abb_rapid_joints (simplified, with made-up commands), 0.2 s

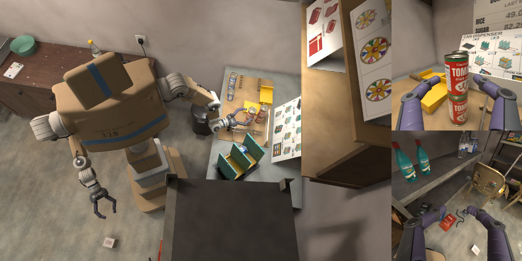R joints -34 0 2 112 -9 -19 85, 333 -250 990, 85 11 -52, 17 -98 6, 40, tips 0 -29 146, 0 28 147. L joints 0 43 -91 42 26 -90 -115, 49 723 959, 1 100 0, 100 -1 0, 65, tips 0 41 146, 0 -41 146. Torso joints 742. Base. Camera 645 144 2306, -41 15 -90, 36 93 -1
T_ROB_R: MoveAbsJ [-34.5,-0.1,1.7,111.7,-8.7,-18.5,85.0], v10, fine, tool0;
T_ROB_R: g_MoveTo 39.6;
T_ROB_R: Set_thumb [0.0,-28.7,145.8];
T_ROB_R: Set_index [0.0,27.6,146.6];
T_ROB_L: MoveAbsJ [-0.4,42.7,-90.6,42.4,26.1,-89.7,-115.1], v10, fine, tool0;
T_ROB_L: g_MoveTo 65.0;
T_ROB_L: Set_thumb [0.0,40.8,145.5];
T_ROB_L: Set_index [0.0,-40.8,146.3];
Set_torso [741.6];
Set_base [0.0,0.0,0.0];

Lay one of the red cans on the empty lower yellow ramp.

T_ROB_R: MoveAbsJ [-34.5,0.0,1.8,111.7,-8.8,-18.5,85.0], v10, fine, tool0;
T_ROB_R: g_MoveTo 39.8;
T_ROB_R: Set_thumb [0.0,-28.1,145.9];
T_ROB_R: Set_index [0.0,28.1,146.1];
T_ROB_L: MoveAbsJ [-0.9,42.7,-88.6,39.4,24.5,-86.2,-114.2], v80, fine, tool0;
T_ROB_L: g_MoveTo 65.2;
T_ROB_L: Set_thumb [0.0,40.9,145.5];
T_ROB_L: Set_index [0.0,-40.4,146.2];
